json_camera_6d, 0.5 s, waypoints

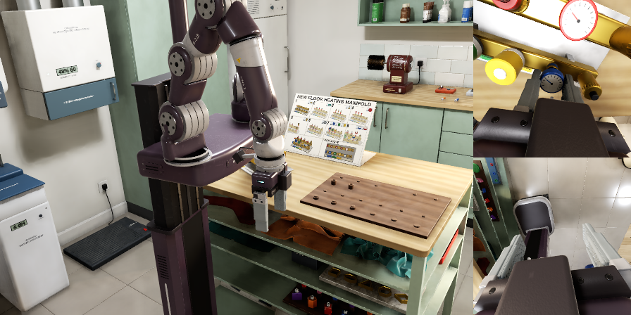R 82 136 974, 6 93 37, -48 35 -81, 94. L 85 -55 1869, 6 93 38, 58 27 -76, 36. Base. Camera 759, -6 -93 -37
{"right": {"position": [0.082, 0.136, 0.974], "rotation": [0.876, 0.129, -0.464, -0.479, 0.350, -0.805], "gripper": 0.094}, "left": {"position": [0.085, -0.055, 1.869], "rotation": [0.810, -0.265, 0.524, 0.584, 0.272, -0.765], "gripper": 0.036}, "base": [0.000, 0.000, 0.000]}

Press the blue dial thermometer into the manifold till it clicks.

{"right": {"position": [0.082, 0.136, 0.974], "rotation": [0.876, 0.130, -0.464, -0.479, 0.350, -0.805], "gripper": 0.094}, "left": {"position": [0.086, -0.048, 1.872], "rotation": [0.810, -0.265, 0.524, 0.584, 0.273, -0.765], "gripper": 0.026}, "base": [0.000, 0.000, 0.000]}
